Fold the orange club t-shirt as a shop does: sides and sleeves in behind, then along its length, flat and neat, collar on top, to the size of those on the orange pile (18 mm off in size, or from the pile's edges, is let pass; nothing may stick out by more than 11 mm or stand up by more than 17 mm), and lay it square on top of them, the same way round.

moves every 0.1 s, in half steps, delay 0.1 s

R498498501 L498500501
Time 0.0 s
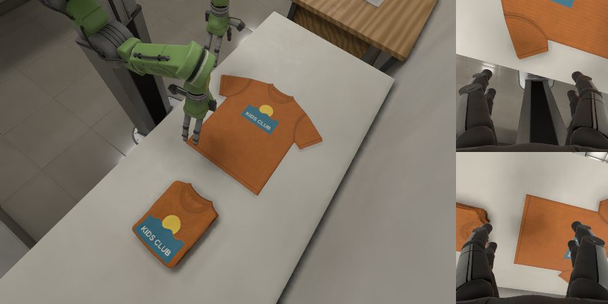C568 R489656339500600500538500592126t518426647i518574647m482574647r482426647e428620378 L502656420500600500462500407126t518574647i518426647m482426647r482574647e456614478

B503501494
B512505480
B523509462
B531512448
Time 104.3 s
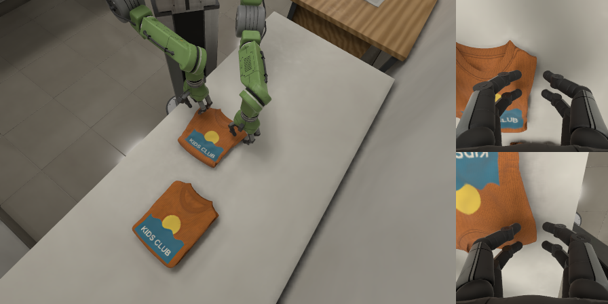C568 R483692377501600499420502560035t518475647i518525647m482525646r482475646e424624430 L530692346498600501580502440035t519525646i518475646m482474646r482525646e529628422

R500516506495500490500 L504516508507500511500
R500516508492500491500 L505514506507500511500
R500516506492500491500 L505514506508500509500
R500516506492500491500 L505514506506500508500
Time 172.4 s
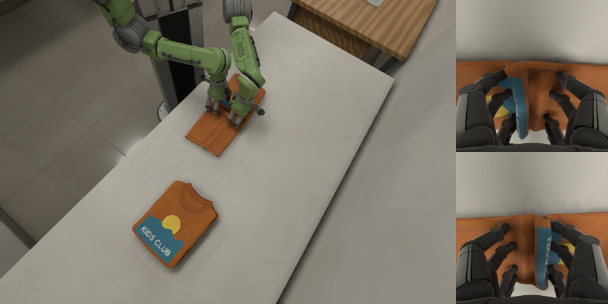C568 R505702386506600498555499584062t518458646i518537646m482535646r482464647e428638411 L527702371496600504445501417076t518545646i518453646m482458646r482539647e518632444

Rt500505500i500495500m500495500r500505500 L498508503t500495501i500506501m500505501r500495500
Rt500505500i500495500m500495500r500505500 Lt500495501i500506501m500505501r500495500
Rt500505500m500495500r500505500 Lt500495500m500505500r500495500
Rt500505500i500496500m500495500r500505500 Lt500495500i500505500m500505500r500495500
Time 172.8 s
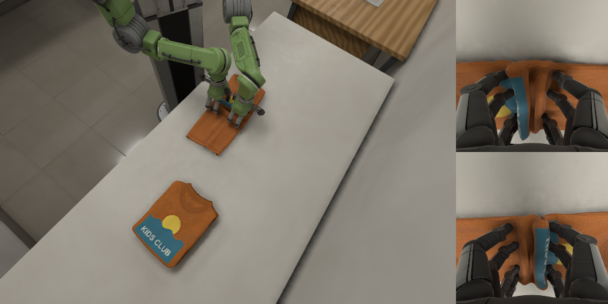C568 R505702386506600498555499584053t518463646i518532646m482530646r482469647e428638411 L527701371496600504445501417067t518540647i518457646m482462647r482534647e518632444

Rt500504501i500496501m500495500r500505500 Lt500495500i500505500m500505500r500495500
Rt500504501i500496501m500495500r500505500 Lt500495500i500505500m500505500r500495500
R497506501t500504500i500496500m500495500r500505500 Lt500495500i500505501m500505500r500495500
Rt500505500i500495500m500495500r500505500 Lt500495500i500505501m500505500r500495500
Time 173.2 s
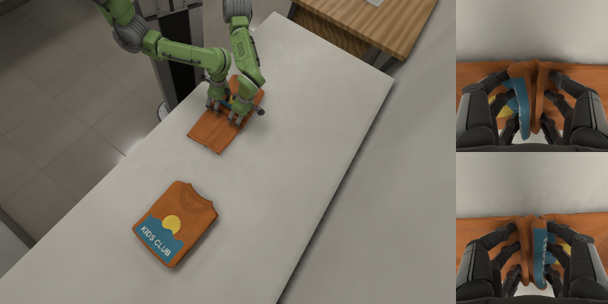C568 R505702386506600498555499584046t518467647i518529647m482525647r482474647e429638411 L527702371496600504445501417059t518534647i518460646m482465647r482529647e518632444

R497506501t500505500i500495500m500495500r500505500 Lt500495500i500505501m500505500r500495500
Rt500504500i500495500m500495500r500505500 Lt500495500i500505500m500505500r500495500
Rt500504500i500495500m500495500r500506500 L500508504t500495500i500505500m500505500r500495500
Rt500504500i500495500m500495500r500506500 Lt500495500i500505500m500505500r500494500
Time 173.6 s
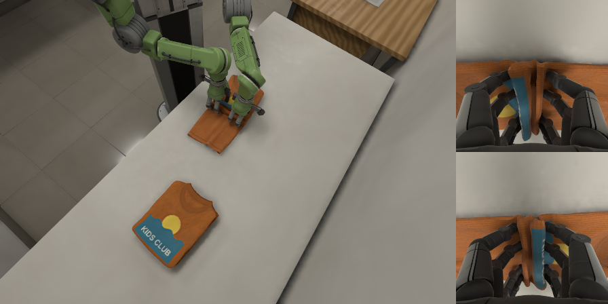C568 R505702386506600498555499584037t518471646i518524646m482520647r482479647e428638411 L527701371496600504445501417050t518529647i518463646m482469647r482524647e518632444

Rt500504500i500495500m500495500r500506500 Lt500495500i500505501m500505500r500494500
Rt500504500i500495500m500494499r500506499 L499508502t500495500m500505500r500494500
Rt500504500i500495500m500494499r500507499 Lt500495500i500505500m500505500r500494500
Rt500504500i500495500 Lt500495500i500505500m500505500r500494500
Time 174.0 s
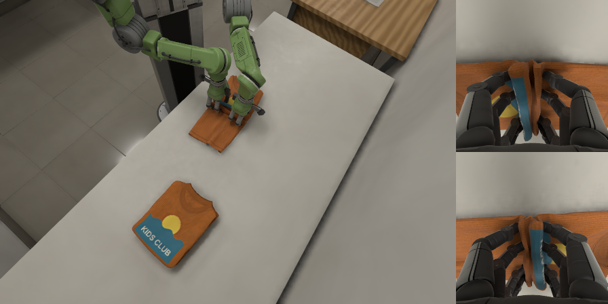C568 R505702386506600498555499584027t518476646i518519646m482516647r482483647e428638411 L527701371496600504445501417041t518523647i518466647m482473647r482518647e518632444

Rt500504501m500495500r500506500 Lt500495500i500505500m500506500r500494500
R499508502i500495500m500494499r500507499 Lt500495500i500505500r500493499
Rt500504500i500495500m500494499r500507499 Lt500495500m500506499r500493499
R497506501t500505500i500495500m500498499r500503499 Lt500495500i500504500m500506499r500493499
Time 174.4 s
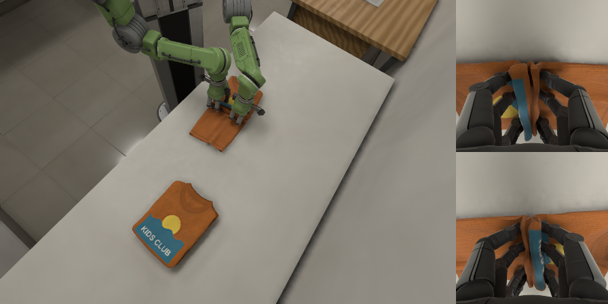C568 R505701386506600497555499584019t518480647i518515647m482515647r482485648e428638411 L527701371496600504445501417031t518517647i518470646m482476647r482512647e518632444

Rt500505500i500495500 Lt500495500i500504500
Rt500505500i500494500 Lt500495500m500506500r500493499
Rt500506500i500493500 Lt500495500i500504500
Rt500501499i500497499r500504498 Lt500495500m500501499r500493499
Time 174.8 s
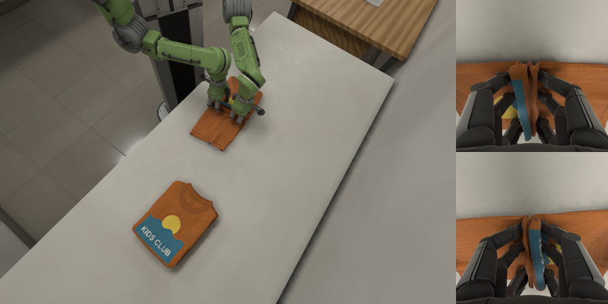C568 R505701386506600498555499584013t518484647i518513648m482515647r482485648e428638411 L527701371496600504445501417024t518512647i518472646m482477647r482509648e518632444

Rt500511495i500483492m500483493r500519492 Lt500495500i500504501m500501499r500498499
Rt500522490i500469483m500469484r500532483 Lt500495500
Rt500528486i500462475m500461476r500540475 Lt500494500i500505500m500501500
Rt500526486 Lt500494499i500501500
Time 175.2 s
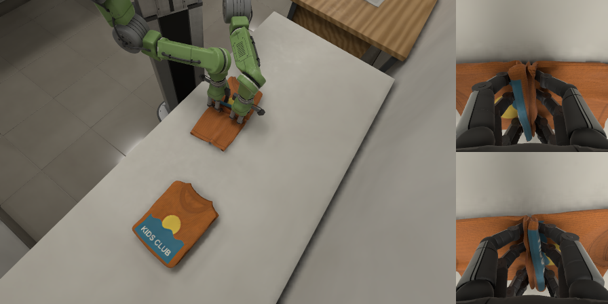C568 R505702386506600498555498584007t518487646i518510646m482513646r482488647e428638411 L527701371496600504445501417019t518507647i518473647m482476647r482509647e518632444

Lt500498499i500502500m500502500r500497499
Lt500489494i500517495m500517494r500482492
R499506502 L500508504t500480488i500532488m500531487r500470482
Lt500475484i500539482m500539480r500463474
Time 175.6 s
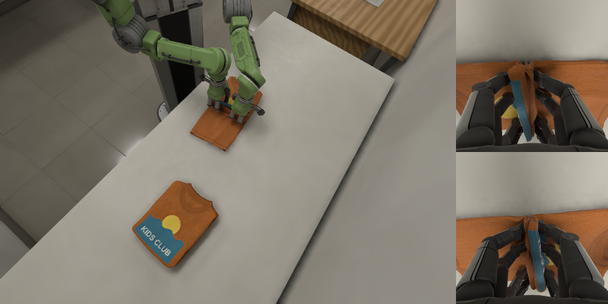C568 R505702386506600498555498584006t518488646i518510646m482513646r482489646e428638411 L527702371496600504445501417009t518502645i518477645m482478646r482506646e518632444

R497506501 L501506503i500535483r500465475
L501508503
hold
hold
R497508501
hold
R497506501
hold
L499508502
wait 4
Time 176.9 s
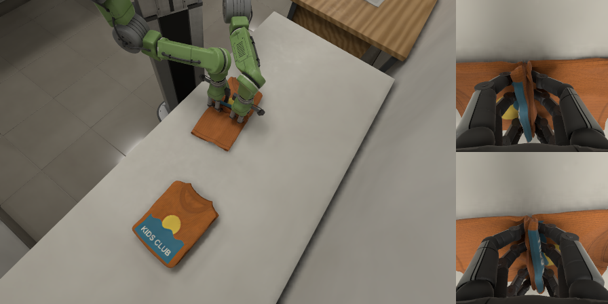C568 R505702386506600498555498584006t518488646i518510646m482513646r482489646e428638411 L527702371496600504445501417006t518501645i518479645m482479645r482504646e518632444

R497508501
hold
R497506501
hold
hold
hold
hold
L501506503
hold
L501508503
hold
hold
R497508501
hold
R497506501
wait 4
R497508501
hold
hold
Rt500521488i500467479m500466480r500534479 L499508502t500482488i500531486m500534484r500470479
R495508497t500504496i500488492m500487492r500513492 L498508499t500502497i500514495m500516494r500492493
R494508494t500481501i500517500m500515500r500484500 L497508498t500527502i500491501m500491500r500523501
R494506494t500472502i500530501m500528501r500471501 L496508495t500533503i500480502m500480501r500535501
R494506494t500471502i500533501m500530501r500469501 L494508494t500535502i500476503m500476502r500536501
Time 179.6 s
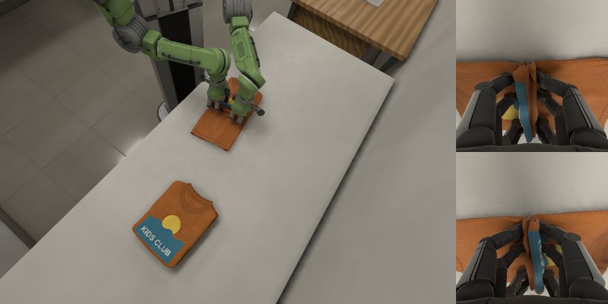C568 R505702385506600498555498584021t518479645i518516645m482519645r482482646e428638412 L527702371496600504445501417022t518516645i518477644m482477645r482516646e518632444

R492506493t500477501i500529500m500526500r500474499 L495508497t500530500i500478502m500479501r500529499
R492508493t500484499i500520498m500517498r500483497 L496510500t500522498i500483501m500485500r500519498
R494508494r500489498 L496510500t500513498i500487500r500511498
R496506495t500505500i500491500m500491500r500509500 L496510500t500495500i500507500m500508500r500492500
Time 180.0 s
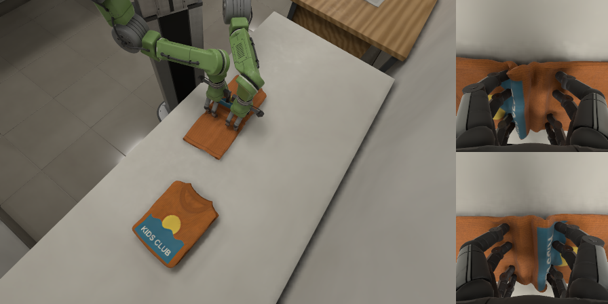C568 R504702384506600498555499584081t518452646i518550645m482548646r482451645e428638412 L526702369496600504445501417079t518551645i518456646m482454646r482550645e518632442

R496506495t500522499i500469498m500471498r500530498 L496508500t500477499i500528496m500528496r500471498
R494506494t500532496i500455492m500457492r500544492 L497506498t500466496i500543490m500543490r500457492
R493506496t500530494i500461490m500463490r500537490 L495508497t500470494i500539488m500538489r500462490
R494506494t500519496i500478494m500479494r500521494 L496504495t500481496i500522494m500521494r500478494
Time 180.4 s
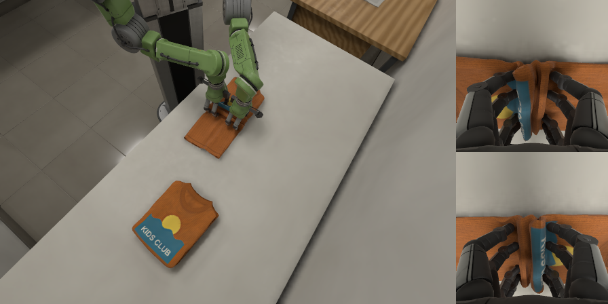C568 R503702383506600497555499584024t518477643i518516641m482517642r482484641e428638412 L525702368496600504445501417023t518525643i518486640m482484641r482519641e518632442

R496504495t500507500i500495501m500493500r500507500 L496502495t500493501i500505502m500506501r500493501
R495502497t500502502i500501503m500497502r500503502 L495504497500500500500t500499503i500499504m500502503r500497502
R495504497t500500503i500501503m500499502r500501502 L495504497i500499503m500500502r500498502
R493508496t500499502i500502502m500500501r500500501 L495508497i500499502m500500501r500499501
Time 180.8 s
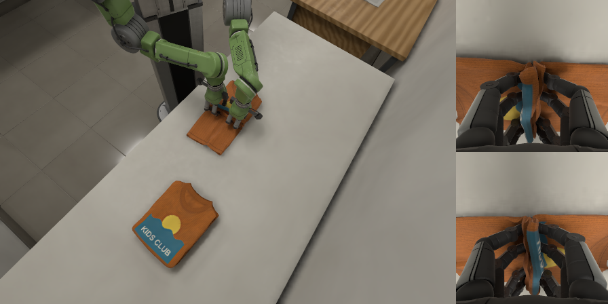C568 R503702382506600498555498584012t518485643i518513643m482514644r482485643e427638412 L524702367496600504445501417012t518517644i518489642m482486643r482516644e518632441

R494508494t500498502i500501502m500500501r500500501 L496508495t500501501i500499502m500500501r500500501
R492508493i500501502m500500501r500500501 L496508495t500502502i500498502m500499502r500501501
R492510493t500497502i500501501m500501501r500499501 L494508494t500502502i500498502m500499502r500501501
R492510493t500497502i500501501r500499501 L495508497t500502501m500499501
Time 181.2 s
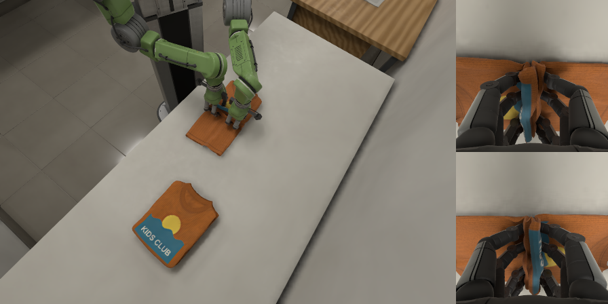C568 R502702381507600498555498584014t518485644i518516645m482516645r482484645e427638412 L524702366496600504445501417015t518518645i518486644m482484645r482518645e518631439

R493508496i500501501 L496508500t500502501r500501501
Rm500500501 L497508501
Li500499501m500500501
hold
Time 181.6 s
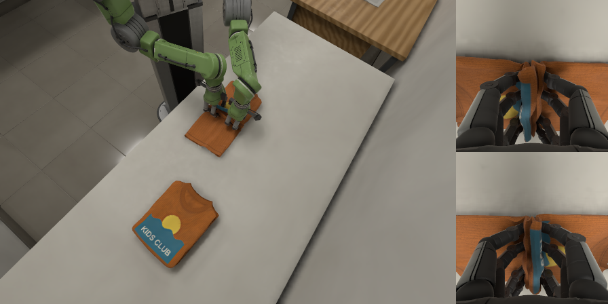C568 R502702380507600498555498584016t518485645i518517645m482518646r482483646e427638412 L523702366496600504445501417018t518519646i518485645m482483646r482519646e518631439

Lr500501500
Ri500500501r500499501
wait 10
Lt500502501i500499501
R496508500t500493502i500505501m500504500r500496500 L497508501t500505501i500494502m500495501r500504501
Rt500482502i500515502m500515501r500485501 L497506501t500515501i500483502m500485501r500514501
R495506497t500475501i500524501m500523500r500477500 L497506501t500522501i500474502m500477501r500521501
R495508497t500476501i500524501m500522500r500478500 L497508501t500520500i500475500m500478500r500520499
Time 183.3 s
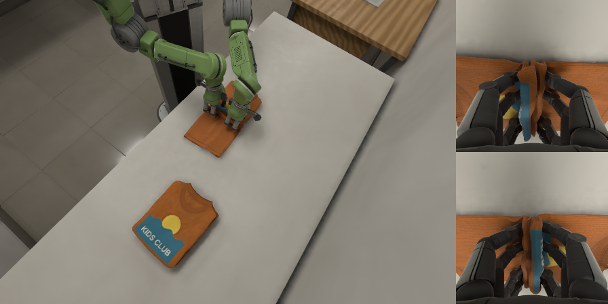C568 R502702380506600498555498584031t518476646i518523646m482525647r482475647e427638412 L523701365496600504445501417034t518528647i518478646m482475647r482527647e518631439

R495508497t500481500i500520499m500518499r500482499 L496508500t500515500i500478500m500481500r500516499
R495508497t500486500i500515499m500513499r500488499 L496508500t500509499i500483499m500487499r500511499
R495508497t500490500i500511499r500492499 L498506499t500506499i500487499m500491499r500507499
R495506497 L498506499i500494500
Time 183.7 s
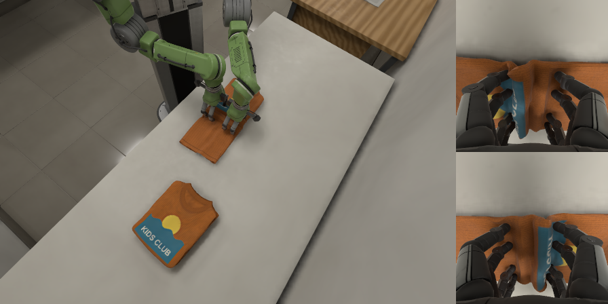C568 R501702379506600498555499584076t518454646i518546646m482547646r482454646e427638412 L522702364496600504445501417076t518546646i518455646m482454646r482546646e517631438

R493506496t500504501i500494501m500494501r500506501 L497504498t500493500i500512500m500511500r500489500
R493504496t500517499i500475498m500476498r500524498 L497502498t500481499i500528498m500527498r500474498
R493502496t500528496i500460493m500462493r500538493 L497502498t500472496i500541492m500540492r500461492
R495502497t500530493i500460489m500461489r500538489 L496502495t500476496i500533492m500533492r500468492
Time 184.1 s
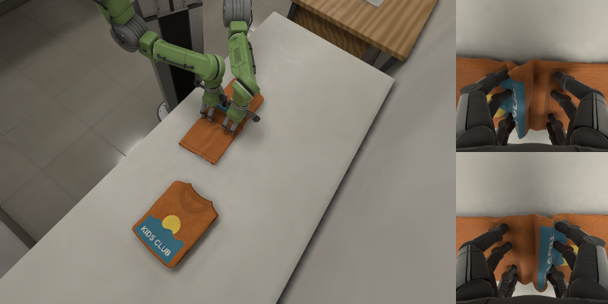C568 R500702378506600497555499584056t518462646i518535645m482534645r482466645e427638412 L522702364496600504445501417049t518534645i518469645m482468645r482531645e517631437

R497502496t500520496i500477494m500478494r500522494 Li500517496m500517496r500484496
R497500496t500508500i500495501m500494501r500506501 L497500498t500495501i500503502m500504502r500497502
R497498498t500501503i500502504m500499503r500502503 L497500498t500499502i500498504m500500503r500500503
R497500498t500500502i500502503m500501502r500500502 L497502498t500500502i500497503m500499502r500501502
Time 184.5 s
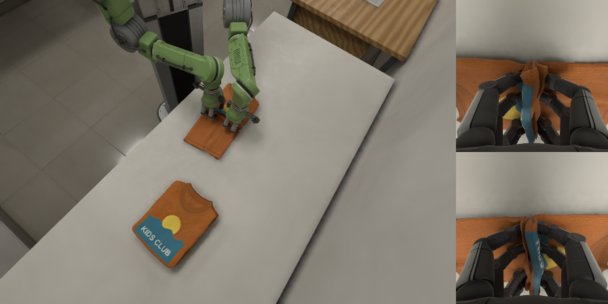C568 R499702377506600498555498584012t518484643i518512642m482514643r482486643e426638413 L521702363496600504445501417014t518518643i518488642m482485643r482515643e517631436

R497502498i500502502m500501501r500500501 L497504498i500498502m500499501r500501501
R497502498t500500501i500501502m500501501r500499501 L495502497t500501501m500499501r500501501
R497502498t500499501i500502501m500501501r500498501 L497502498i500498501m500499501r500501501
Rt500498501i500502501m500501501r500498501 Li500498501m500499501r500501501
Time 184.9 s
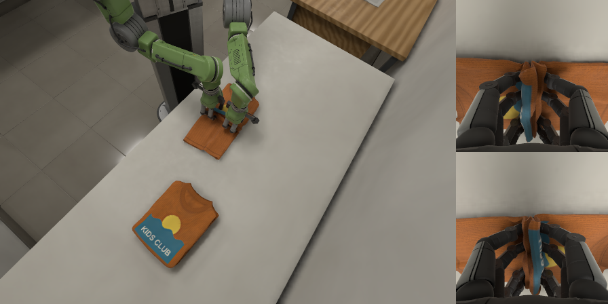C568 R499702376506600498555498584016t518483645i518515645m482517645r482484645e426638413 L521702362496600504445501417017t518518645i518485645m482483645r482517645e517631436

Rt500498501i500502501m500501501 Lt500501501i500498501m500499501r500501501
Rm500501501r500499501 Lm500498501r500501501
Ri500502501r500499501
Rt500498501m500501500
Rm500501500r500499500
Rt500494502i500506502m500505501r500495501 Lt500505501i500494502m500495501r500505501
R499502502t500484502i500516502m500515501r500485501 Lt500515501i500483502m500484501r500515501
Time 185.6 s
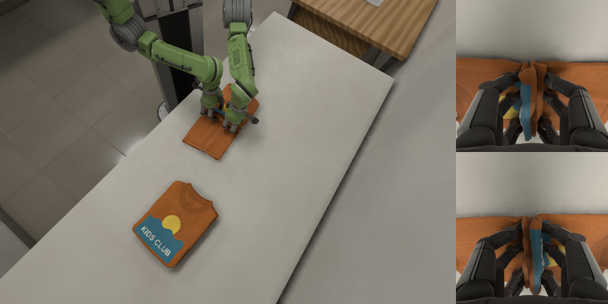C568 R499702376506600498555498584020t518482646i518518646m482520646r482480646e426638413 L521702362496600504445501417020t518519646i518483645m482481646r482519646e517631435

Rt500476501i500524501m500523501r500477501 Lt500523501i500475501m500476501r500523500
Rt500478500i500523500m500521500r500479500 Lt500521500i500475500m500478500r500521499
Rt500482499i500519499m500517499r500483499 L500504504t500516500i500479500m500482500r500517499
Rt500488500i500514499m500512499r500488499 Lt500510499i500485499m500487499r500511499
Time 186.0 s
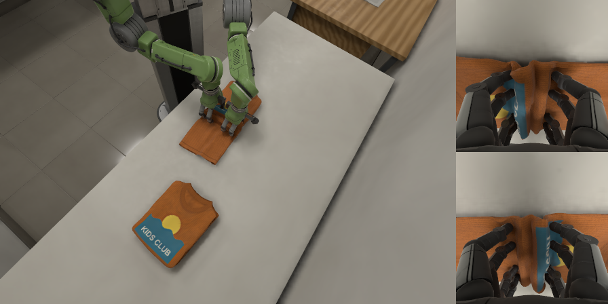C568 R499702376506600498555498584069t518457646i518542646m482542647r482457647e426638413 L521701362496600504445501417069t518544647i518459646m482458646r482543646e517631435

Ri500510499m500508499r500492499 Li500489500m500491500r500505500
R499502502i500504500m500504500 Lt501504500i500495500m500496500r500499500
Rt500509500i500487500m500487500r500513500 L499502502t500492500i500513500m500512500r500487500
Rt500521498i500470497m500470497r500529497 Lt500481499i500529497m500528497r500474497
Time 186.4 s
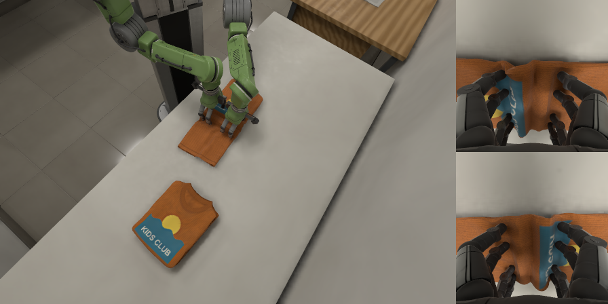C568 R499702376506600498555499584079t518452646i518547646m482547646r482453646e426638413 L521702362496600504445501417079t519547646i518452646m482453646r482544646e517631435

Rt500531495i500458491m500458491r500542491 Lt500471496i500541492m500540492r500463492
Rt500526494i500466490m500467490r500533490 Lt500475495i500533492m500533492r500470492
Rt500515497i500483496m500484496r500516496 Lt500485498i500516497m500516497r500485497
Rt500507500i500495501m500494500r500507500 Lt500492500i500506501m500507500r500494500
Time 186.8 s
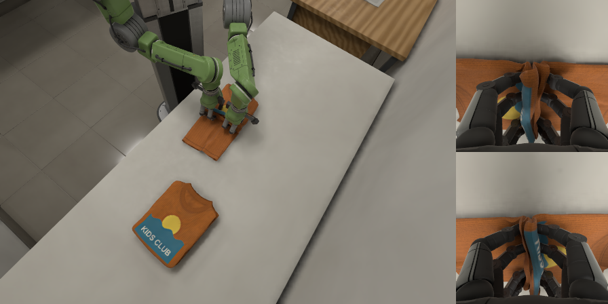C568 R499702376506600498555498584012t518482642i518510640m482513641r482485641e426638413 L521702362496600504445501417013t518518642i518489640m482486641r482514641e517631436

Rt500502502i500500503m500498502r500503502 Lt500497502i500500503m500503502r500497502
Rt500501502i500502503m500500502r500501502 Lt500499501i500499502m500501501r500498501
Rt500500501i500502502r500500501 Lt500500501m500500501r500499501
Rt500500501i500502502m500500501r500500501 Lt500500501i500499502m500500501r500500501
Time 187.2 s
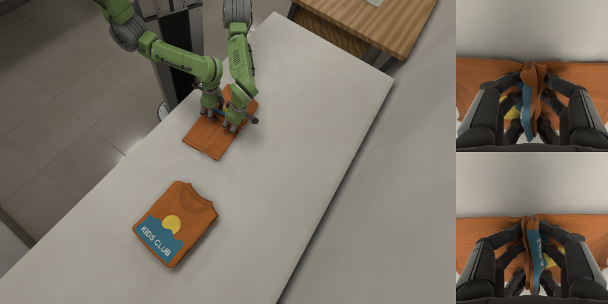C568 R499702376506600498555498584017t518482645i518515645m482516645r482483645e426638413 L521702362496600504445501417015t518517645i518486645m482485645r482516645e517631436

Rt500499501m500501501r500499501 Lt500501501i500498502m500499501r500501501
Ri500502501m500501501 Li500498501m500499501r500500501
Rm500501501r500499501 Li500498501m500499501r500500501
Rt500499501i500502501m500501501 Lm500499501r500500501
Rm500501501r500499501 Li500498501m500499501
Lt500501501m500499501
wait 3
R499492502 L499492502
R499480502i500501501 L499480502i500498501m500499500r500501500
R498468499t500499501i500502501m500501501r500499500 L497468501i500497501m500498500
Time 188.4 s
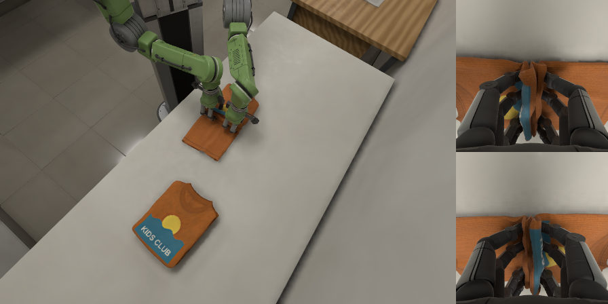C568 R499700376506600498555498584020t518481646i518517646m482518646r482481647e426638413 L521700362496600504445501417019t518519647i518484646m482483646r482518646e517630436

R497462498499500502500i500502500m500501500 L498462499t500501500i500497500m500498500r500502500
R497462498t500499500m500501500 L497462498m500498500
R497466496499500502500i500501500 L495466497499500502500
R496472495 L494472494i500499500
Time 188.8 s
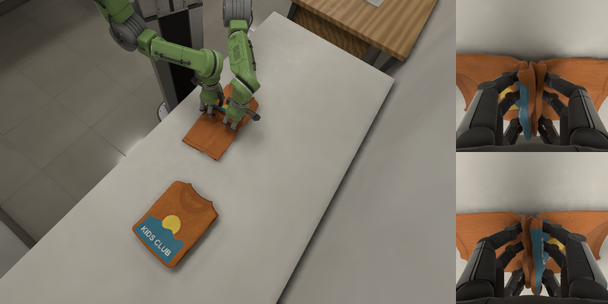C568 R498693376506600498555499584024t518480647i518520646m482520647r482480647e427637412 L520693361496600504445501417024t518520647i518481646m482480646r482520646e517629436

R494478494 L495478493
R492484493499500502500 L495484493
R494490494 L496490495
hold
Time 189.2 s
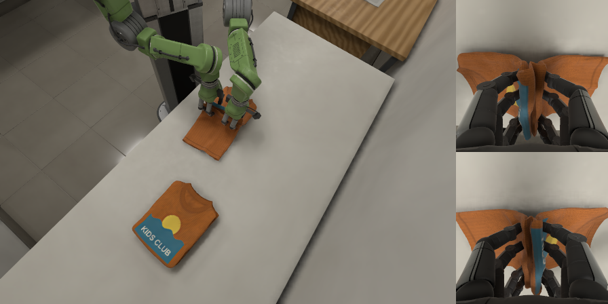C568 R497689374505600497555500584024t518479647i518520647m482520647r482480647e427636412 L519689360495600504445500417024t518520647i518480646m482480646r482520646e517628434

R500498500
hold
hold
R500506504 L501506503
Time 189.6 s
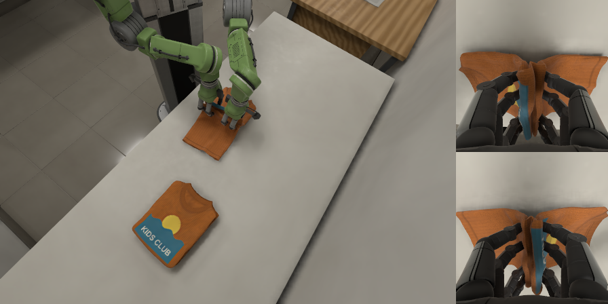C568 R497688374505600497555500584024t518479647i518520647m482520647r482480647e427636412 L519689359495600504445500417024t518520647i518480646m482480646r482520647e517628434

R502514505 L503514504
R502520505 L502520505
R502524505498500499500 L502522505
R502526508 L503524506497498501500
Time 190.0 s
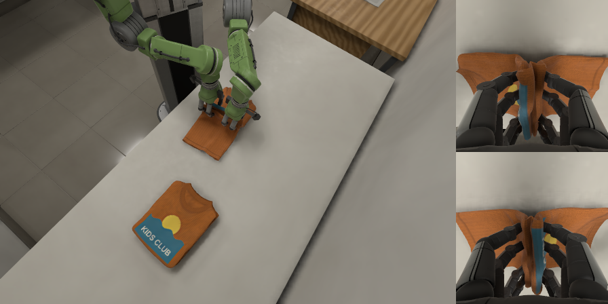C568 R497692374505600497555500584024t518480647i518520647m482520647r482480647e427637412 L520692360495600504445501417024t518520647i518480646m482480646r482520646e517629434

R503524506 L503524506
R502520505 L503520506
R502516505 L502516505
R500510504 L501510503
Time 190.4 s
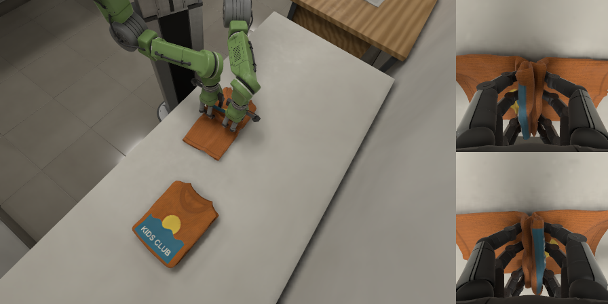C568 R498697375505600497555500583024t518480647i518520647m482520647r482480647e426637413 L520697361494600503445499416024t518520647i518480646m482480646r482520646e517630436

hold
hold
hold
Rt500495500i500506500m500506500r500494500 Lt500506500i500494500m500494500r500506500
Rt500489500i500511500m500511500r500489500 Lt500511500i500489500m500489500r500511500
